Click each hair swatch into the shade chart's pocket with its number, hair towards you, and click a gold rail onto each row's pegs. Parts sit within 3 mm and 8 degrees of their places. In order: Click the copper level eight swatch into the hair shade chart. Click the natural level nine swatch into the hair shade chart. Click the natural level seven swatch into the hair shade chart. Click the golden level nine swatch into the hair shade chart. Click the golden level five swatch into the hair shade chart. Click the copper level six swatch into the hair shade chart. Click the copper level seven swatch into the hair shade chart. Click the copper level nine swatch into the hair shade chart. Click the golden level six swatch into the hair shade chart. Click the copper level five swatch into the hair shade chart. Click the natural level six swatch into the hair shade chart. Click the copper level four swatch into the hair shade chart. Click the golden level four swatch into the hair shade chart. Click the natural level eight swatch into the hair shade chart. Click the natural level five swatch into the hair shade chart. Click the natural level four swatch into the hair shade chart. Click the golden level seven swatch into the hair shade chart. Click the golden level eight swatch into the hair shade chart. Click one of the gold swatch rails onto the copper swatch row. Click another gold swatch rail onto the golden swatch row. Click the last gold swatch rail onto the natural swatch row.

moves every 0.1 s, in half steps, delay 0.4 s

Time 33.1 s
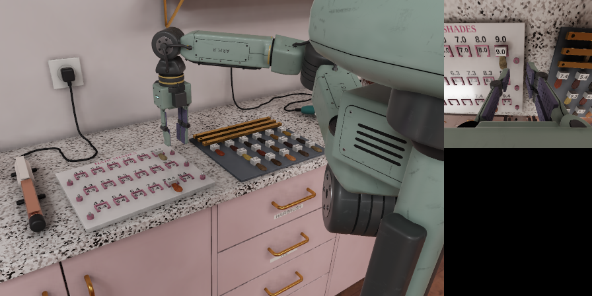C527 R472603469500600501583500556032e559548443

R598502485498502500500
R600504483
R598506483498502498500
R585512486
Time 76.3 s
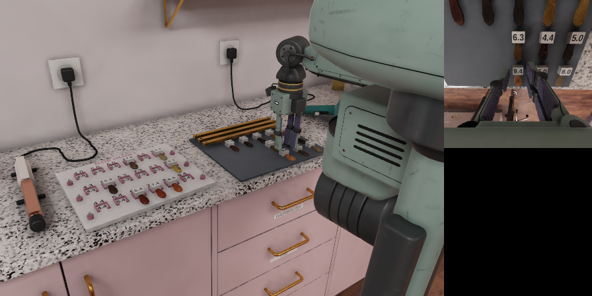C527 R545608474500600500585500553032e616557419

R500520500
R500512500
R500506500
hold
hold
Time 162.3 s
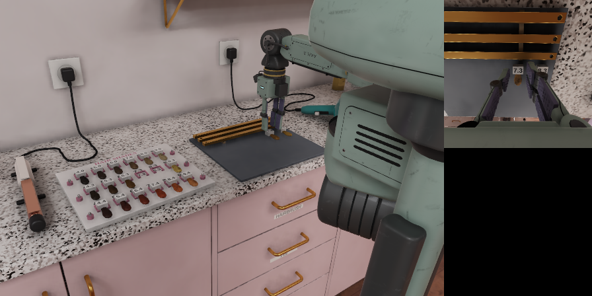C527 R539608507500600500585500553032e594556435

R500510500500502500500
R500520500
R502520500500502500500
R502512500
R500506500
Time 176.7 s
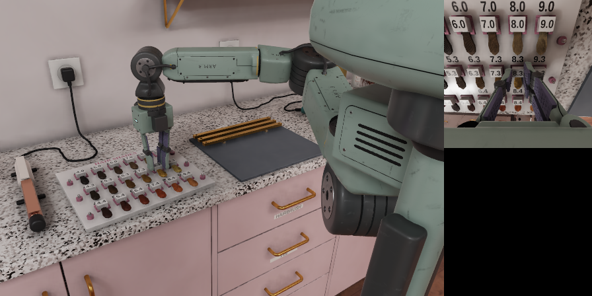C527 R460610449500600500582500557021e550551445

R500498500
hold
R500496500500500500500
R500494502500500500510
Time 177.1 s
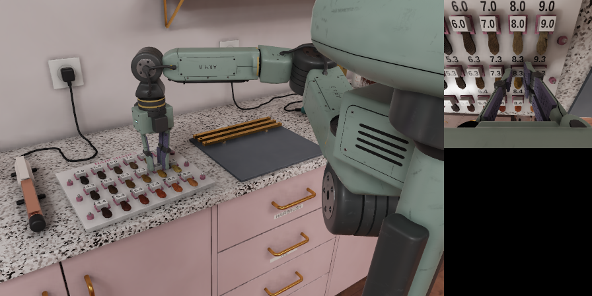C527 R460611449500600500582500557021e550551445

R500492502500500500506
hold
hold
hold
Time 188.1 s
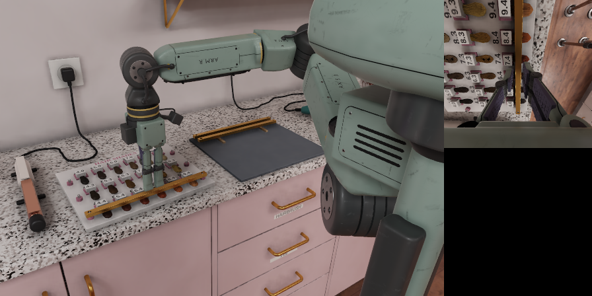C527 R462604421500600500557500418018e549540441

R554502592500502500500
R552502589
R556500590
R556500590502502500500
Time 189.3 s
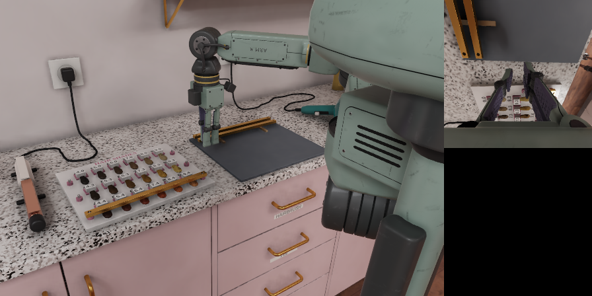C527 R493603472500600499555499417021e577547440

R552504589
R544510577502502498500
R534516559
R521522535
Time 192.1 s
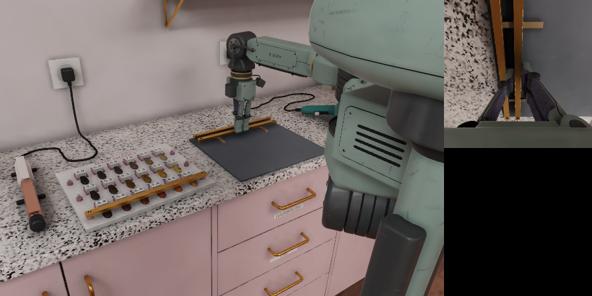C527 R516611509500600500552500415013e576556442

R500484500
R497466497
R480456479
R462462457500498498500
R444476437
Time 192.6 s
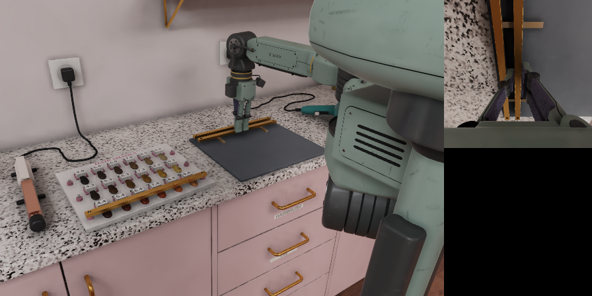C527 R516611509500600500552500415012e576556442

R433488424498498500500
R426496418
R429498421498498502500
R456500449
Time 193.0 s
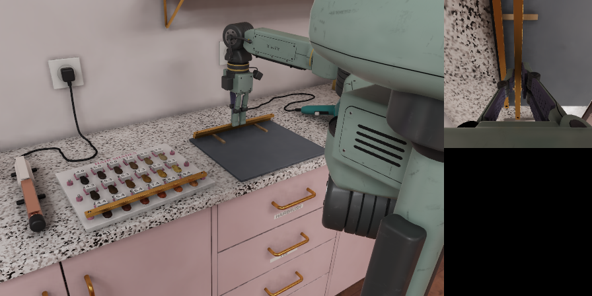C527 R513604507500600500553500415013e575552442

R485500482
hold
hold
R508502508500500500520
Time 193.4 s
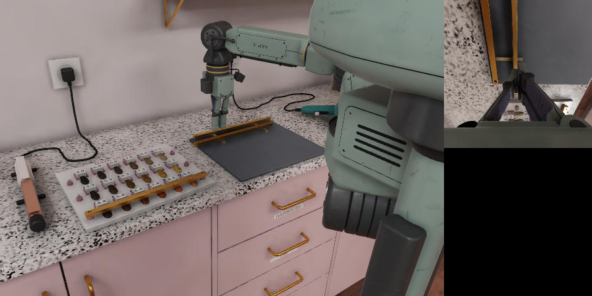C527 R497601489501600500554500416000e573549441

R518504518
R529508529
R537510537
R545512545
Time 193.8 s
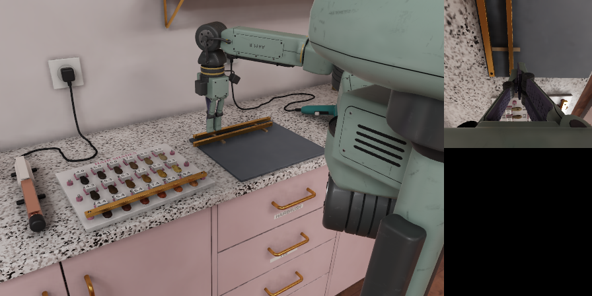C527 R495601487500600500554500416000e573549441

R550512550
R545510545
R537510537
R525512524
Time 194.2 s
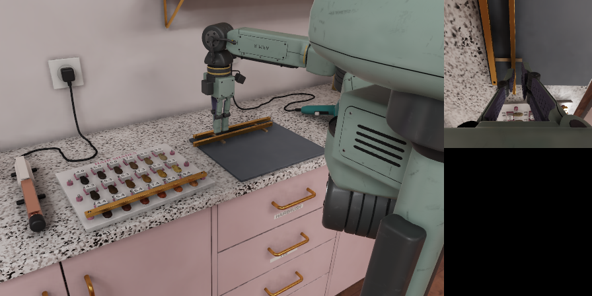C527 R500603492500600500554500416018e574550441

R515512516
hold
hold
hold
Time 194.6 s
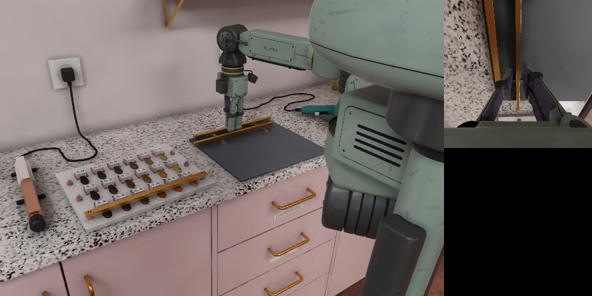C527 R510605501500600500554500416020e577552441

R500508500
R500516500500500502500
R500516500
R500512502
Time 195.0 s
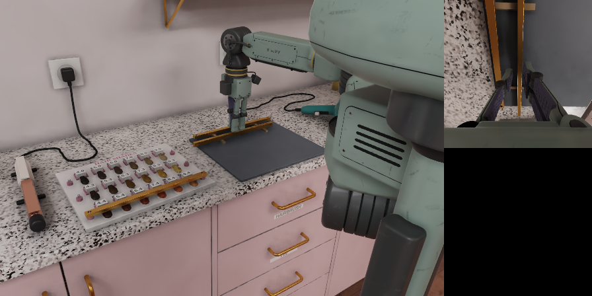C527 R512607503500600500554500416020e577553441

R497506503
R497502503
R495496505
R497496505
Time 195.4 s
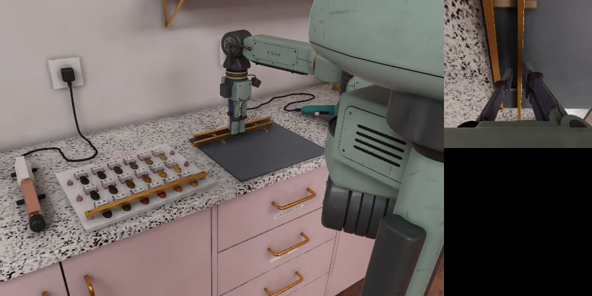C527 R512609503500600500554500416020e578554441

R497496505
R497498505
R495498505
R495498505
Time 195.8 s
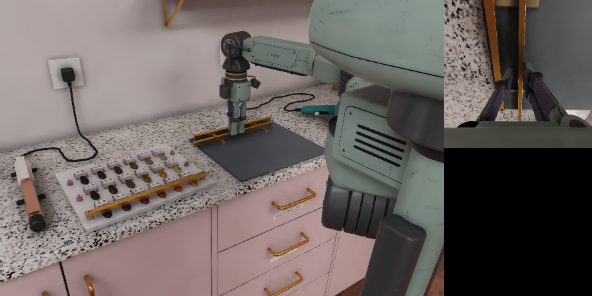C527 R511609504499600500554500416020e577554442

R497500505
R499498506
R500496502
R501494496
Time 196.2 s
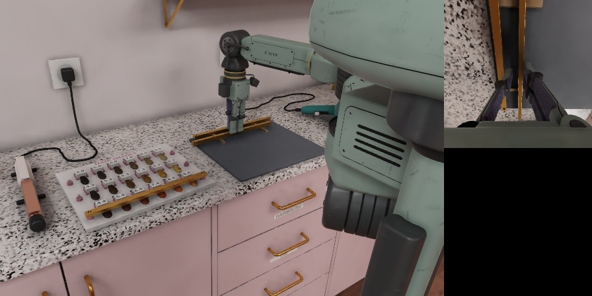C527 R510609505499600500554500416020e575554442

R504494493
R506496493
hold
hold
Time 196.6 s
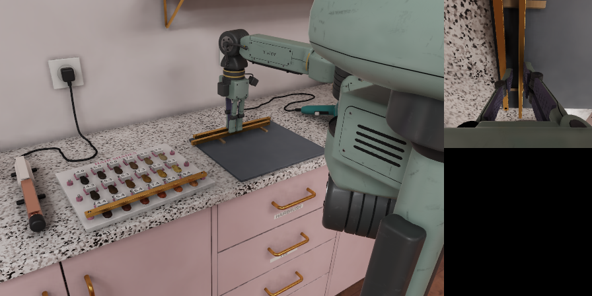C527 R510608506499600500554500416020e574554443

hold
R502506500
R502510498500498498500
R502514498
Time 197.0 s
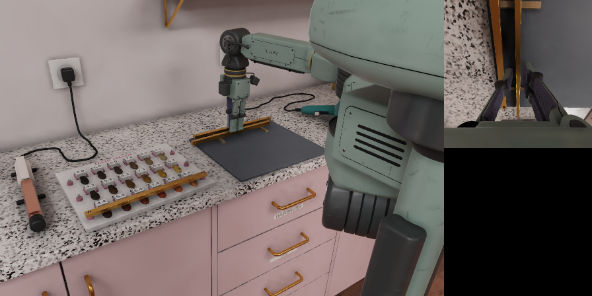C527 R511608504499600500554500416020e576554442

R500512500
hold
hold
R500500500500500500486
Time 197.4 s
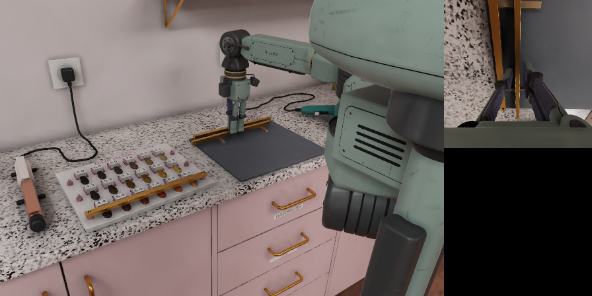C527 R511609504500600500555500416020e576554442

hold
hold
hold
hold
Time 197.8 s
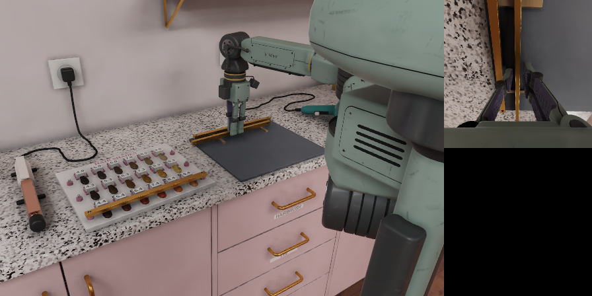C527 R511610504500600500555500416020e576555442

hold
R498500500500500500497
R498500500500500500497
R500500500500500500497
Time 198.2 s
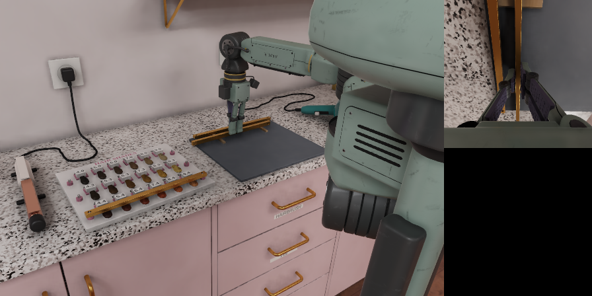C527 R511610504500600500555500416009e576555442

R500500500500500500497
hold
R500500500
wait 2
R500498498498500498500
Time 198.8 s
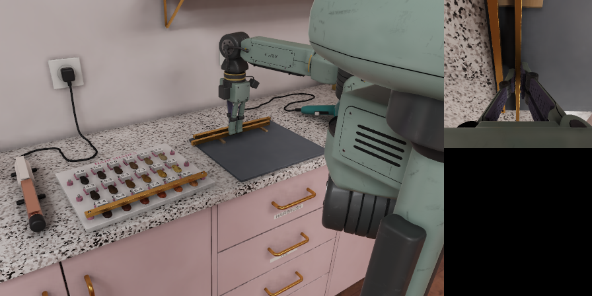C527 R511610504500600500555500416009e576555442

R502496498493500494500
R503496497484500490500
R503498495477500485500
R501500494473500482500
R501500496471500481500
R502502498473500482500
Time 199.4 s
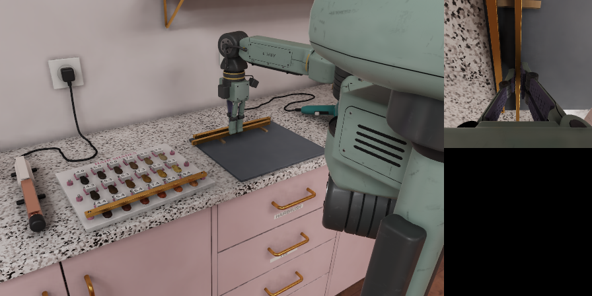C527 R511610504503600496555495417009e574554443

R502504498477500483500e409508505
R500504500481500486500
R498500502488500489497e427506496
R498500502493500494500
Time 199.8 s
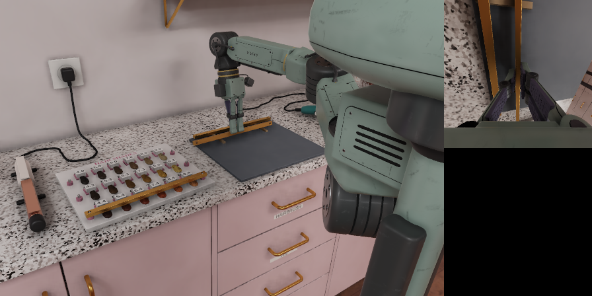C527 R512609503513597479553475419009e559556445

R500498500
hold
hold
hold
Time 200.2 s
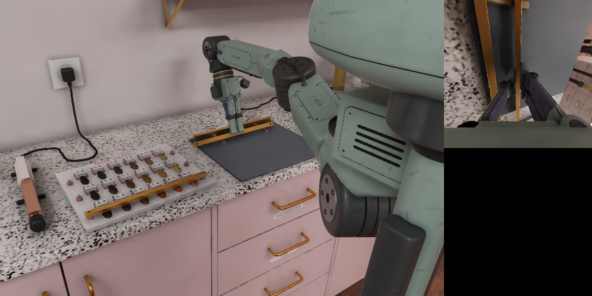C527 R511610503523591465550458424009e542559446

hold
hold
R500502500500500500504
hold
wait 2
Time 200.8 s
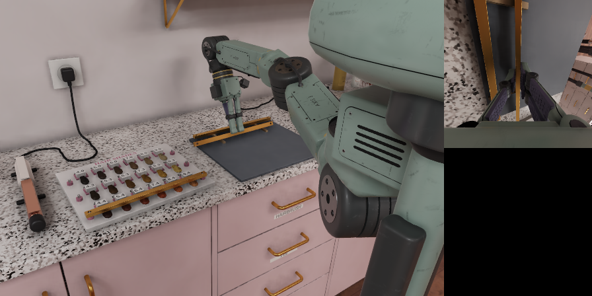C527 R512610503523591465549458424009e540559445

hold
R498500502502500500500
R497500503
R497498505502500500500
R497498505502500502500
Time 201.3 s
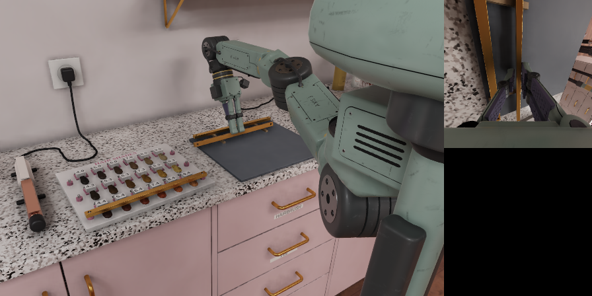C527 R512610503523591465549458424013e540559445

R497498505
R497498505502500500500
R497500503502500500500
R500500502502500500508
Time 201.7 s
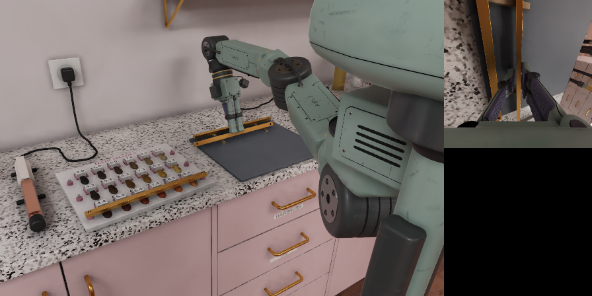C527 R511610504523591465550458424013e540559445

hold
hold
hold
hold
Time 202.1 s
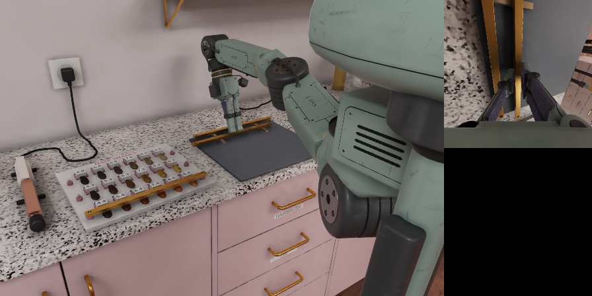C527 R510610505522592467550460423013e538559445

hold
R500498500505500503500
R502494498512500509500
R503490497519500514500
R503490495525500518500
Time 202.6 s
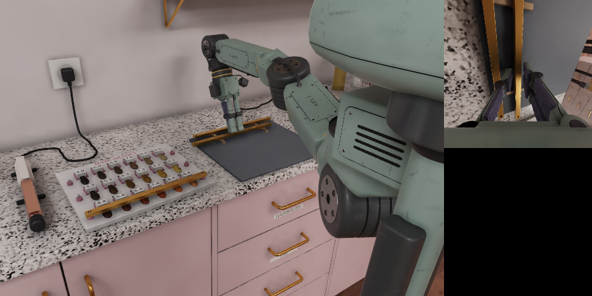C527 R510610505522592467550460423021e539559445

R503492495530500521500
R503494495530500521500
R503496495527500518500
R501498494519500514500
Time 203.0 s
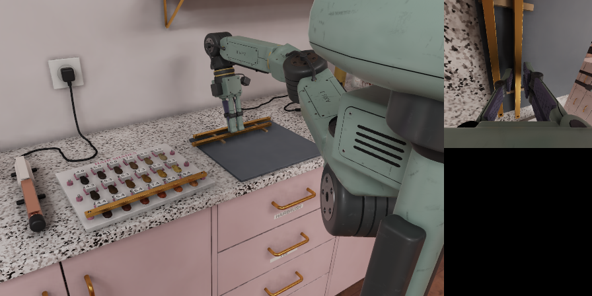C527 R511609505517595475552469420021e550554445

R500498498510502510500
hold
R500500500500500502500
hold
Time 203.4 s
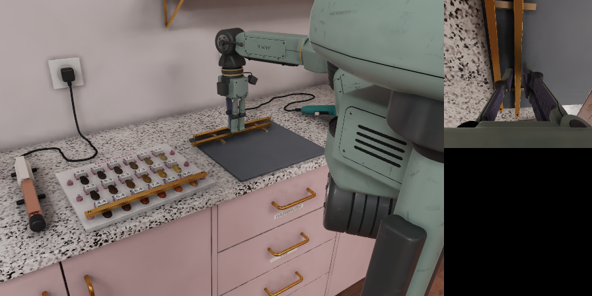C527 R511608504506600493555491417021e571547441

hold
R500506500
R498512498
R498514498
